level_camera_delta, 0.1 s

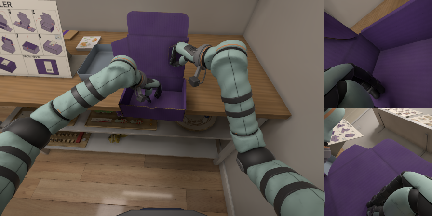R 39 290 424, -34 84 43, -51 -55 66, 0, tips 12 34 104, 18 41 105, 3 40 104. L -34 430 384, 0 100 0, -72 0 -70, 25, tips 12 -19 105, 18 -57 106, 4 -57 105. Base. Head 0 40. Camera 1285, 0 79 61, 100 0 0

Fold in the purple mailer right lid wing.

R516502478504494503500t500503499i500499500m500500500 L499508501500500501504t499501500i500495500m500500500 B500500500
